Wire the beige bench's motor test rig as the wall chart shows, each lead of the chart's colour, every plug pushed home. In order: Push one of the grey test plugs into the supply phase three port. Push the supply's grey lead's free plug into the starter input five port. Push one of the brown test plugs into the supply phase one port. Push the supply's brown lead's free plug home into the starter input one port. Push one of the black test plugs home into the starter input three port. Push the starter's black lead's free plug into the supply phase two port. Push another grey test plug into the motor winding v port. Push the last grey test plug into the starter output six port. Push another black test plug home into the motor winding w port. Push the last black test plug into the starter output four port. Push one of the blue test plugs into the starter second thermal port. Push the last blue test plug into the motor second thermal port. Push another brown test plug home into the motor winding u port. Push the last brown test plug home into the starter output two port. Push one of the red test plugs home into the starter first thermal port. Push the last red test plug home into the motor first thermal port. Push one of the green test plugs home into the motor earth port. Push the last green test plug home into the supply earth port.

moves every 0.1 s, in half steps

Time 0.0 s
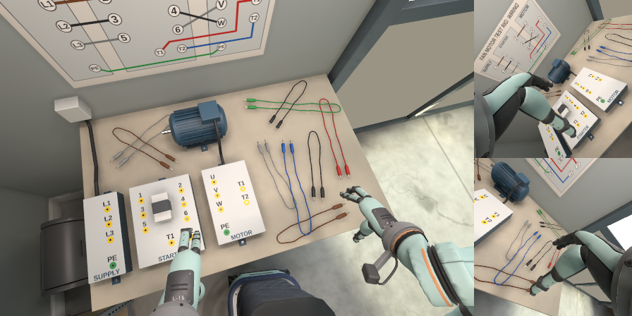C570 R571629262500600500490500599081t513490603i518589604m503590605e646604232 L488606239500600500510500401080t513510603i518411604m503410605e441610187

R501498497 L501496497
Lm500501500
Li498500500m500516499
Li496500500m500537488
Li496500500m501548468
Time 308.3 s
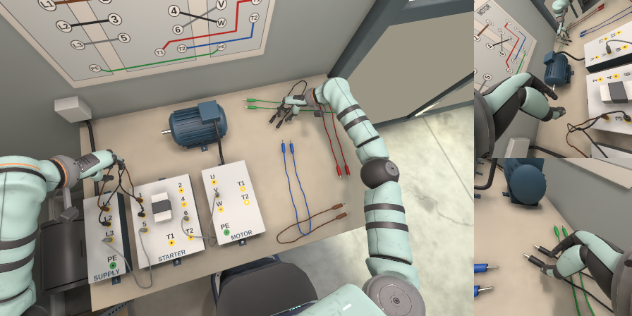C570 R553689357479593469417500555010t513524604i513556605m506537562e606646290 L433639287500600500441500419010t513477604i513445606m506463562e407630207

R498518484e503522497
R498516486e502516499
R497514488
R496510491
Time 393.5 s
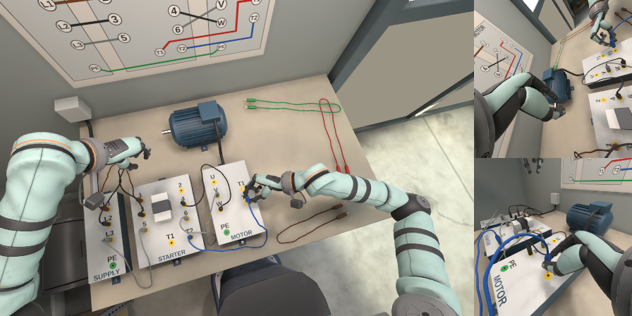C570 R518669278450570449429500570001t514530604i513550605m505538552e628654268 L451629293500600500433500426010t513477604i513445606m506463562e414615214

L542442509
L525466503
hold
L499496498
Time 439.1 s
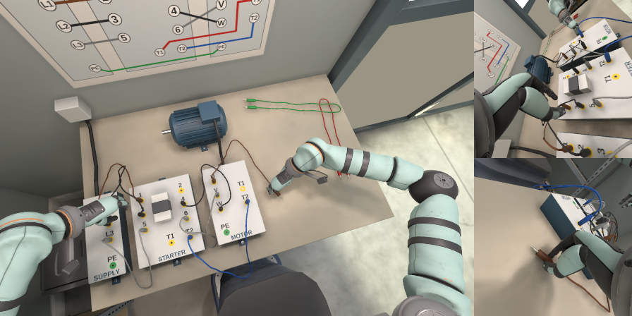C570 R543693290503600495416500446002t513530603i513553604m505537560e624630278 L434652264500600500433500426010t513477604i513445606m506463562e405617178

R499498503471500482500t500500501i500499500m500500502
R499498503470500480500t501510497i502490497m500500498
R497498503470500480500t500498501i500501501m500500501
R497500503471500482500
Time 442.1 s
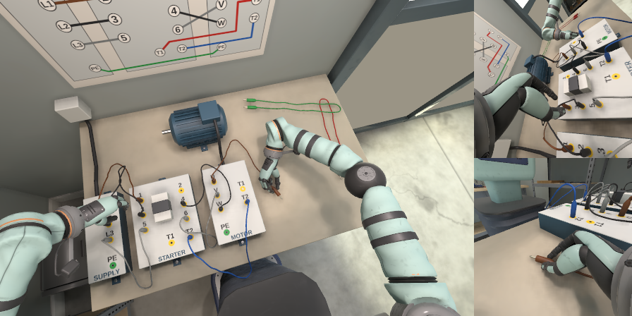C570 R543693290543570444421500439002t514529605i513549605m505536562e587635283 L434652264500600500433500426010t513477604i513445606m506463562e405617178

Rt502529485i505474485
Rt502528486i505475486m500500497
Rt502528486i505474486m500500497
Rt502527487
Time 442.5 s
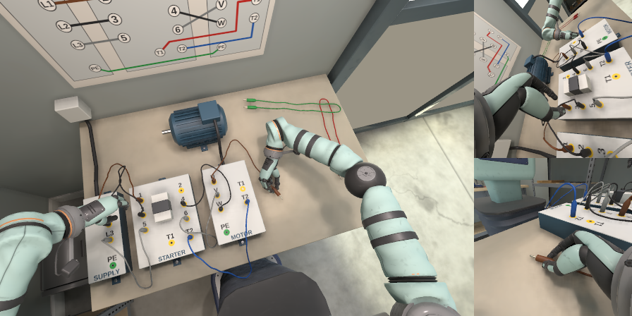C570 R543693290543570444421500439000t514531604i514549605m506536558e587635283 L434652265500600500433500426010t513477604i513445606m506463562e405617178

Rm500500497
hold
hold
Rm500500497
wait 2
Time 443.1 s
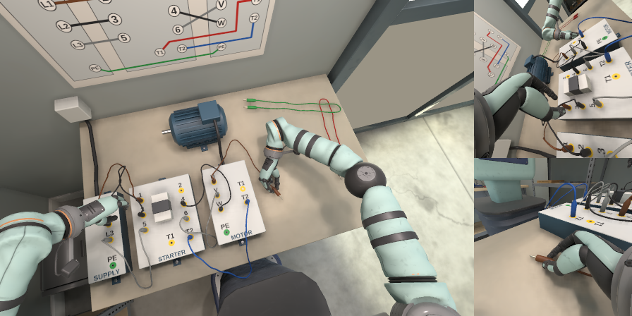C570 R543693290543570444421500439000t514531604i514549605m506537554e587635283 L434652265500600500433500426010t513477604i513445606m506463562e405617178

R506486498
R504472498m500501499
R501460497501500502500t501521491i503479491
R500452496503500503500t501513495i502487495m500501499
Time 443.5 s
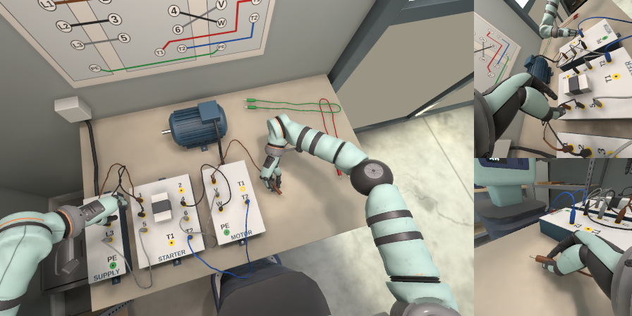C570 R543687290543571444421500439000t513531604i514550605m506537553e590632284 L434652265500600500433500426010t513477604i513445606m506463562e405617178

R496440495510500509500t501512496
R489428494519498514500
R482416492525498520500
R473408492530498525500t502515495i501486495
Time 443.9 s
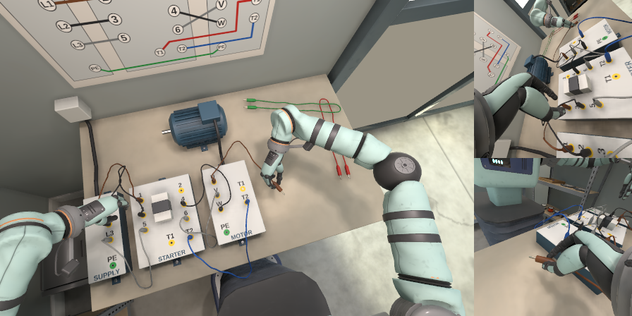C570 R539671290534584458422500438001t513530604i514549605m506538553e598621285 L434652265500600500433500426010t513477604i513445606m506463562e405617178

R461408490533496528500t502513495i501488495
R449416491534496529500t503516494i502485494
R433432490534496531500t502513495i502487495
R424450488536496531500t502516494i502485494
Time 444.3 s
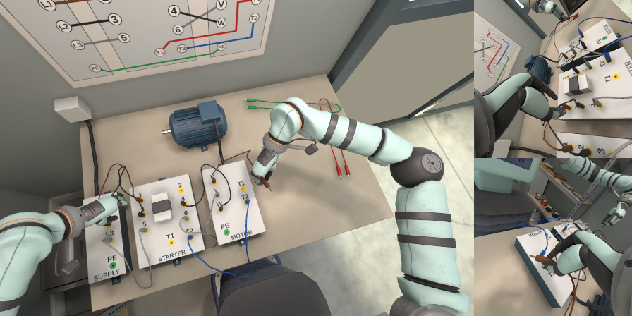C570 R525655288514598483424500435001t514530604i514550605m506538553e602612284 L434652265500600500433500426010t513477604i513445606m506463562e405617178

R417466488536496531500t502519492i503482492
R413478488535496533500t502521491i504479491
R410490487536496535500t503524489i505477489
R410498487536496535500t503526488i505474487
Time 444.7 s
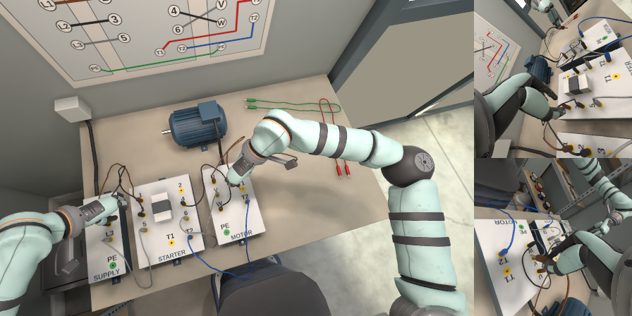C570 R504652287490599511426500433000t514531604i513549605m506538553e596611285 L434652265500600500433500426010t513477604i513445606m506463562e405617178

R411500489536496535500t503527487i506473486
R411504489536496535500
R409508488535496533500
R407512488534496531500
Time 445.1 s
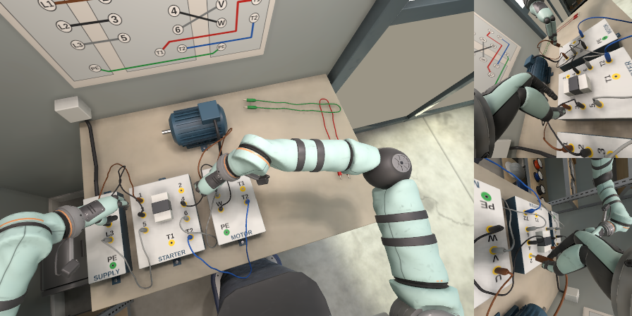C570 R483652285466587535428500430000t515530604i513549605m506538553e587614285 L434652265500600500433500426010t513477604i513445606m506463562e405617178

R412522491532496530500
R425536490529496529500
R452550494522498523500
R479558496516500517500
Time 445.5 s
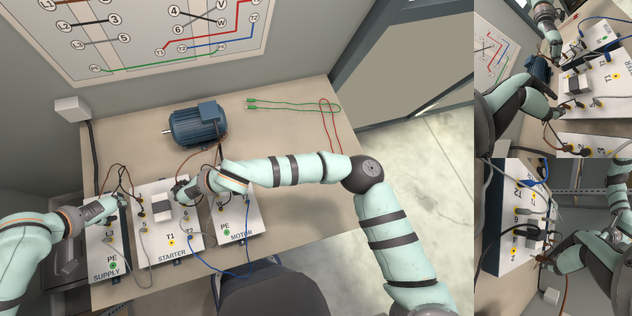C570 R467660284450571549430500429000t515530604i513549605m506538553e578622283 L434652265500600500433500426010t513477604i513445606m506463562e405617178

R495556498508500510500
R501546497t502525488i505476488
R501526497t501517493i503483493
R501506497502500499500t500512496i502488496
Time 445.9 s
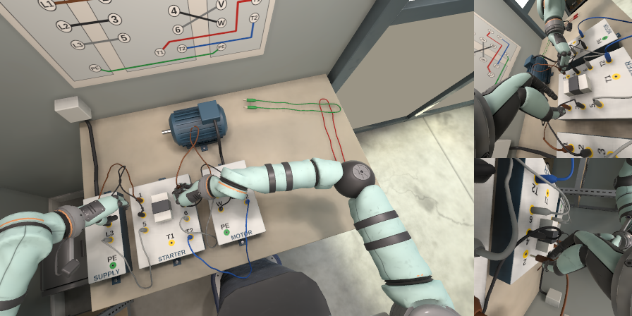C570 R467669284448569551430499429001t514530604i513549605m506538553e577630282 L434652265500600500433500426010t513477604i513445606m506463562e405617178

hold
R504498498i502487495
hold
hold
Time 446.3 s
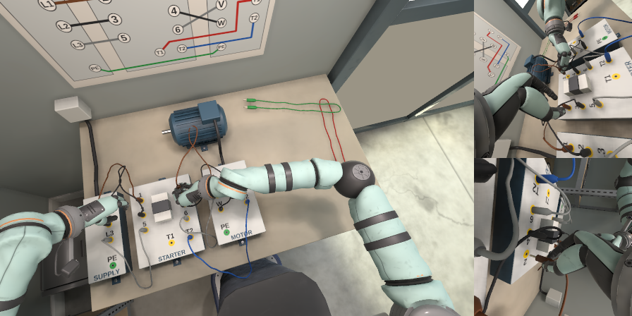C570 R467669284448569551430500429001t514530604i513549605m506538553e577630282 L434652265500600500433500426010t513477604i513445606m506463562e405617178

hold
hold
R506500498
R509504496
R509506496
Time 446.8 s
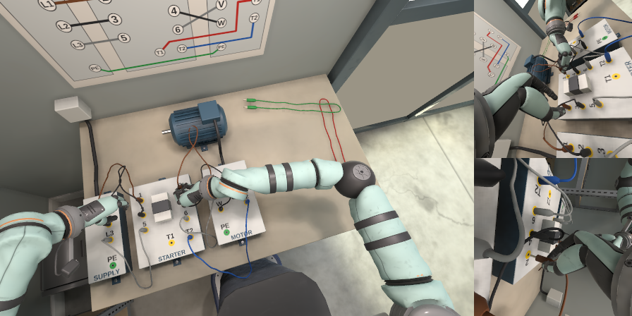C570 R468670284448569551430500429001t514530605i513549605m506538553e578630282 L434652265500600500433500426010t513477604i513445606m506463562e405617178

R506504498
R502504499
R497502499
R496502500t500514495
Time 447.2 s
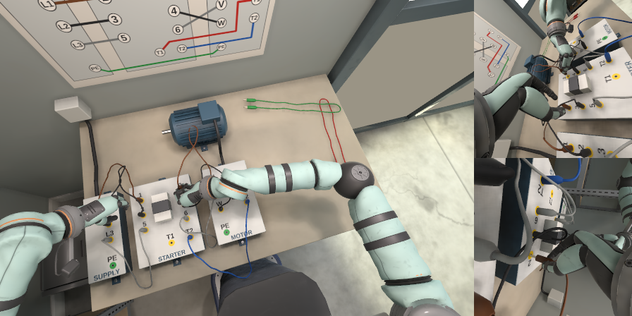C570 R467671284448569551430500429001t514530604i513549605m506538553e577631282 L434652265500600500433500426010t513477604i513445606m506463562e405617178

R496502500
R499504498
R504504498t502517494i503484494
R506506500t502519492i503481492
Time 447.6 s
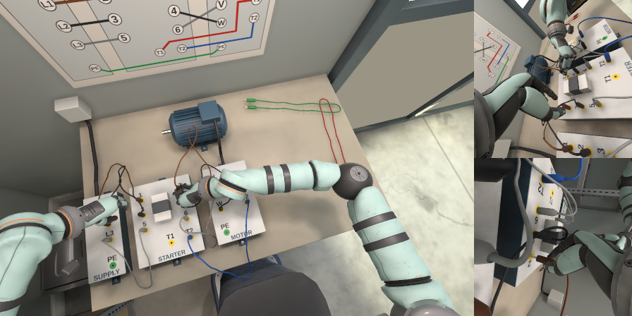C570 R467672284448569551430500429000t512531604i513550605m506538553e577632282 L434652264500600500433500426010t513477604i513445606m506463562e405617178

R504506500t503522491i504478490
R502498499t504525488i503474487
R500492500
hold
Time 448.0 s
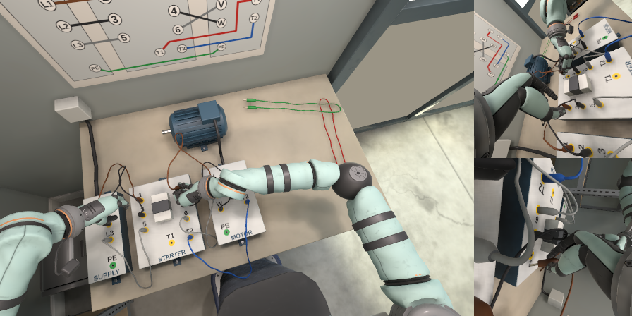C570 R466672285448569551430500429000t505533603i514549605m506538553e577632282 L434652265500600500433500426010t513477604i513445606m506463562e405617178

hold
hold
hold
R504490498t509518493i503481491
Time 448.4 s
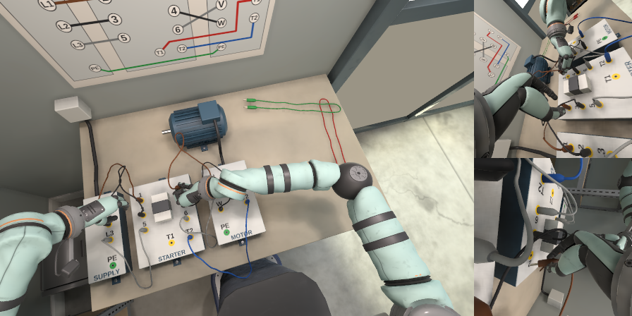C570 R467672284448569551430500429000t505532603i514548605m506538553e577632282 L434652265500600500433500426010t513477604i513445606m506463562e405617178

R504484498t509512497i502487495
R503486497
hold
Rt507514495
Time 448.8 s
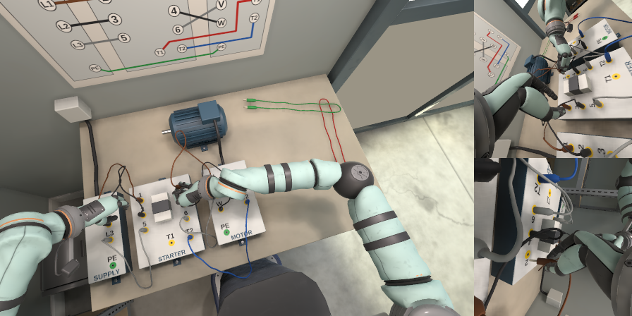C570 R467670284448569551430500429001t508530604i514548605m506538553e577631282 L434652265500600500433500426010t513477604i513445606m506463562e405617178

hold
hold
Rt504515495i502488495 L484496493
L467496488500498500500
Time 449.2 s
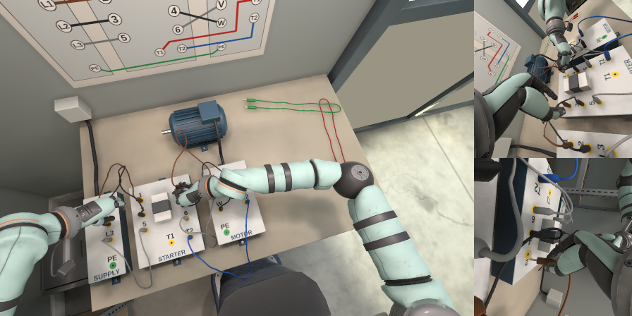C570 R467670284448569551430500429000t508530604i514549605m506538553e577631282 L432652264500600500433500426010t513477604i513445606m506463562e405616177

L460496486500490500500
L460498486500480500500
L462496487500466500500
Rt503514495i501487495 L467496488501454502500
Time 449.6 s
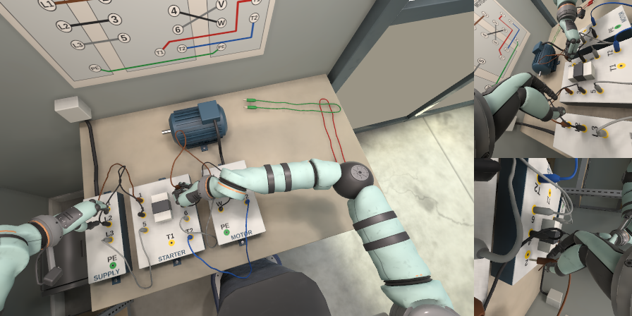C570 R466670284448569551430500429000t508531604i515549605m506538553e577631282 L422652261501600500449500414010t513477604i513445606m506463562e406611171

L469496487501450502500
L467496488500456500500
L455496486500470500500
L450498484500484500500
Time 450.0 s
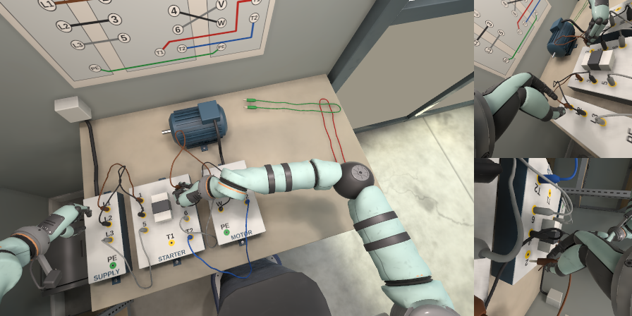C570 R467670284448569551430500429000t507531604i515549605m506538553e577631282 L413652259500600500476500403010t513477604i513445606m506463562e409600164

L467498488
L491496493501498502500
hold
R504496498
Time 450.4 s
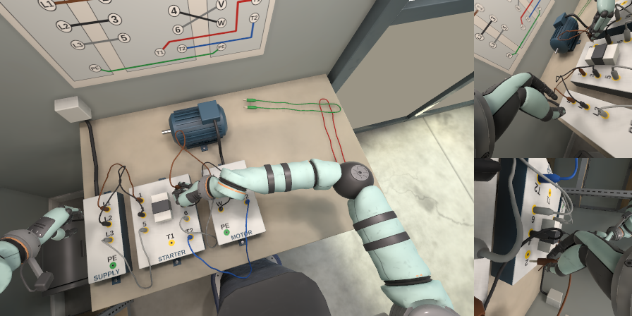C570 R467670284448569551430500429000t507531604i515549605m506538553e577631282 L410652258500600500478500403010t513477604i513445606m506463562e410597163

hold
hold
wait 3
Rt503514495
hold
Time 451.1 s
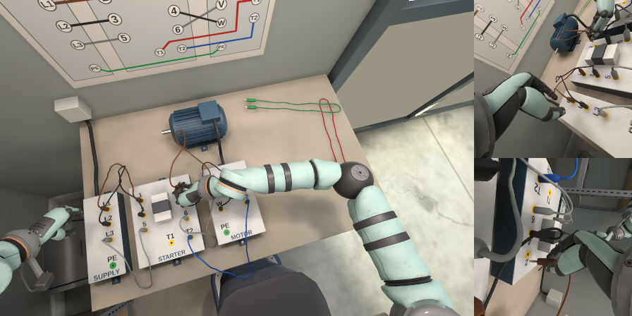C570 R467670284448569551430500429000t507531604i515549605m506538553e577631282 L410652258500600500477500403010t513477604i513445606m506463562e410597163

hold
hold
hold
hold
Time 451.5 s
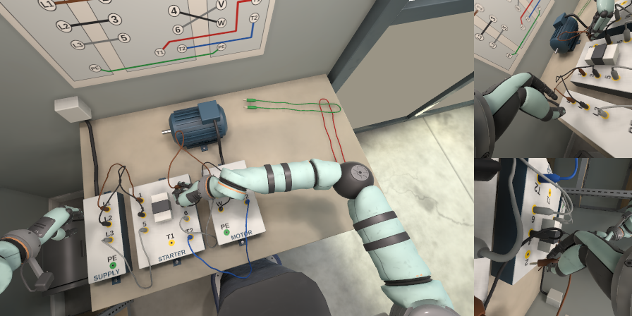C570 R467670284448569551430500429000t505532603i515549605m506538553e577631282 L410652258500600500477500403010t513477604i513445606m506463562e410597163

R504498498491500510500
R506498498482500518500
R508498499479500522500
R506500500477500522500
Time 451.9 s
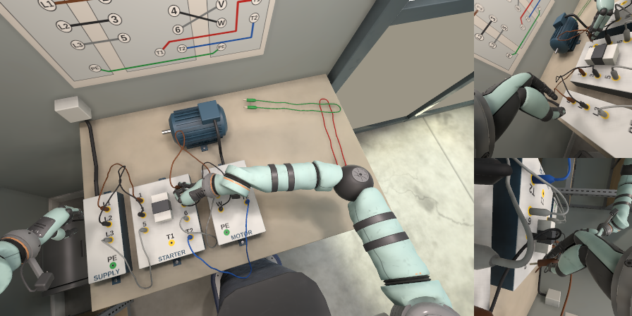C570 R467670284441568543431485429000t505532603i515549605m506538553e581637282 L410652258500600500477500403010t513477604i513445606m506463562e410597163

R506500500477500522500
R506500500480500521500
R504500498490500513500t506513496
R503498497
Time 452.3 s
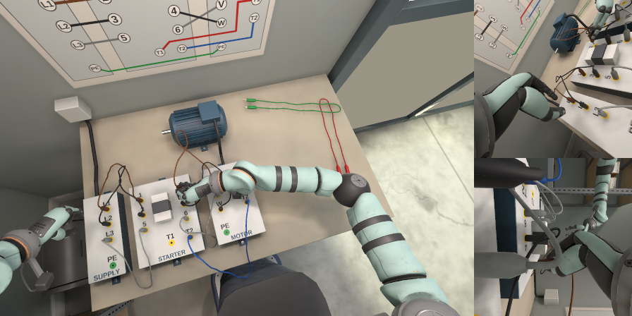C570 R467671284432565534434466433000t505532603i515549605m506538553e584647279 L410652258500600500477500403010t513477604i513445606m506463562e410597163

hold
R504496498500500500500
hold
hold
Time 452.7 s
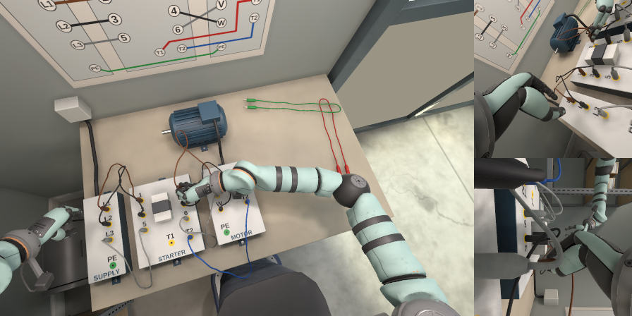C570 R467671284432565534434465433000t505532603i515549605m506538553e584647279 L410652258500600500477500403010t513477604i513445606m506463562e410597163

R501496497
hold
hold
hold
R504496498488500503500
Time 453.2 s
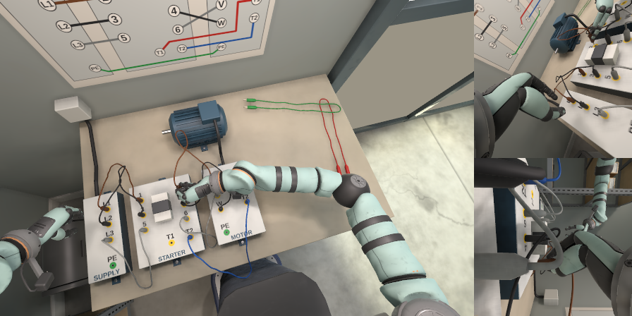C570 R467671284431565533434465433000t505532603i515549605m506538553e584647279 L410652258500600500477500403010t513477604i513445606m506463562e410597163

R504496498479500506500
R503498497484500504500
hold
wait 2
R504496498
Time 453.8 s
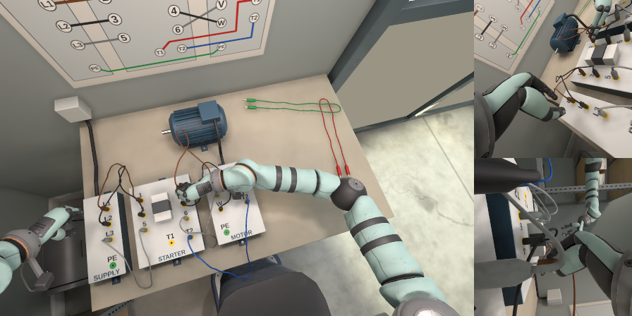C570 R467671284430566527435457437000t505532603i515549605m506538553e584650278 L410652258500600500477500403010t513477604i513445606m506463562e410597163

hold
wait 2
R506498498
R507500497
R510502498
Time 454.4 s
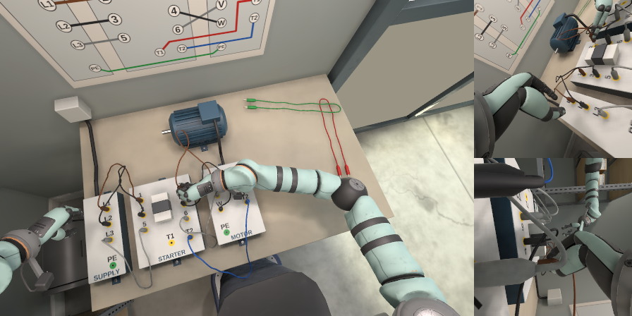C570 R468671284430566527435457437000t505532603i515549605m506538553e585651278 L410652258500600500477500403010t513477604i513445606m506463562e410597163

R506502498
R499500498
R496502500
R496502500
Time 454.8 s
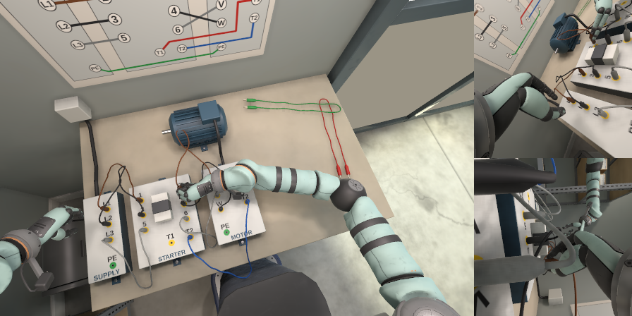C570 R467673284430566527435457437000t505532603i515549605m506538553e584652277 L410652258500600500477500403010t513477604i513445606m506463562e410597163

R498500496
R503500497
Rt507513496i501488496 L505496496
R504498498
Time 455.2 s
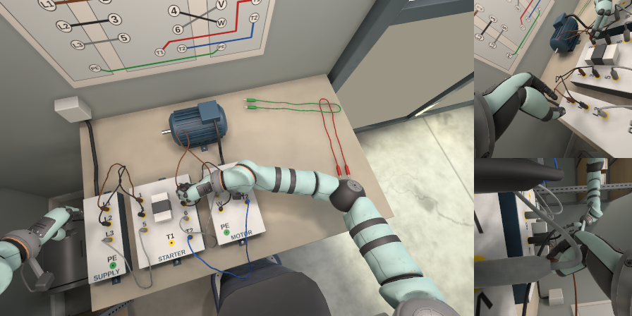C570 R467673284430566527435457437000t505532603i514549605m506538553e584652277 L410652258500600500478500403010t513477604i513445606m506463562e410597163

hold
hold
hold
hold
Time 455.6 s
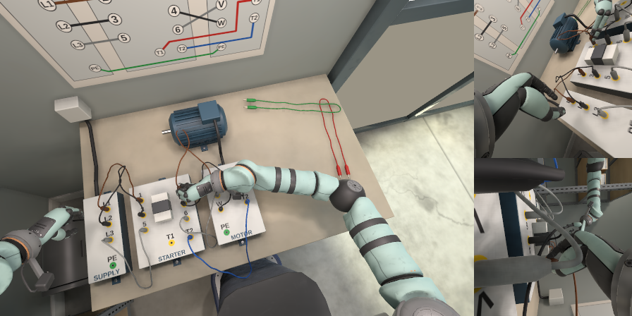C570 R467673284430566527435457437000t505532603i514549606m506538553e584652277 L410652258500600500477500403010t513477604i513445606m506463562e410597163

R503500497
R504502498
R504502498
R502502499t506514495i501486494
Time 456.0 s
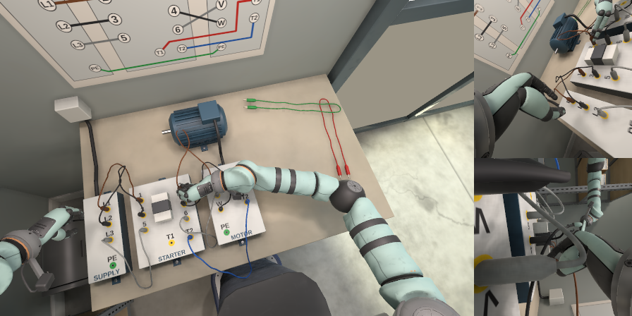C570 R468674284430566527435457437000t505532603i514549606m506538553e584653277 L410652258500600500477500403010t513477604i513445606m506463562e410597163

R501502497t507517494i502483493
Rt507520492i503480491
Rt508522490i504477489
Rt509525489i504475488
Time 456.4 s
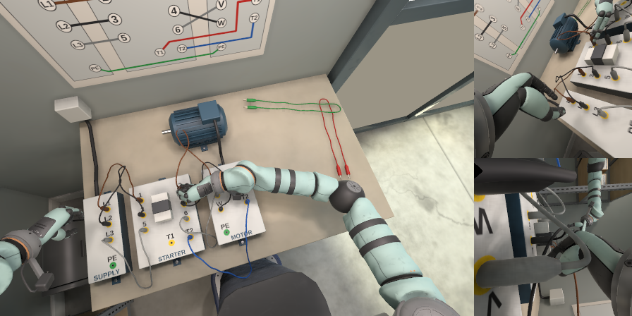C570 R467674284430566527435457437000t505533603i515549605m506538553e584653276 L410652258500600500477500403010t513477604i513445606m506463562e410597163

Rt510526487i505473485
Ri504473485
hold
Rt510521491i504478490
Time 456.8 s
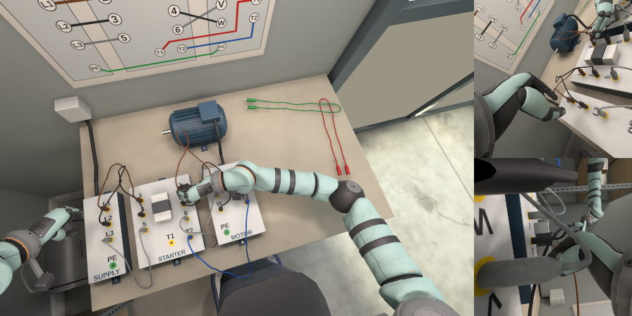C570 R467675284430566527435457437000t504533603i514549605m506538553e584653276 L410652258500600500477500403010t513477604i513445606m506463562e410597163

Rt509514495i502485494m500501499
R503500501t509511496i502487495
Rt505507498i501492497
R503500497t500502500i500498500m500499501
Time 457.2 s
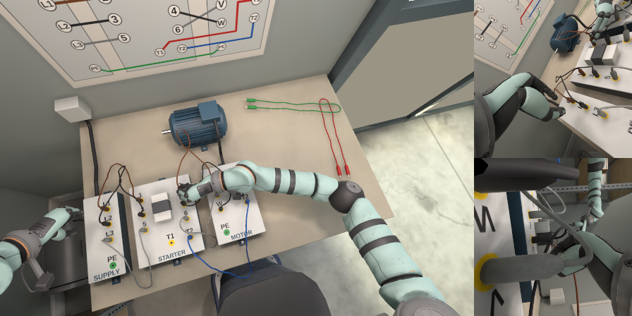C570 R467675284430566527435457437000t505532603i514550605m506539552e584653276 L410652258500600500477500403010t513477604i513445606m506463562e410597163

Rt499500500i499500500m500499501
Rt499500500i500501500
R502498499t500499499i500501499
Rt501498499i500502499
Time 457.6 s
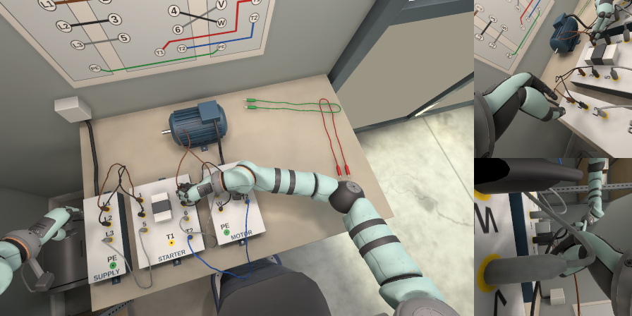C570 R467675284430566527435457437001t503531603i513552606m506538553e584653276 L410652258500600500477500403010t513477604i513445606m506463562e410597163

Rt504491500i500506499m500499502
Rt507490502i500507500m500500504
Rt507493502i500504500m500498506
Ri500501500m500499506
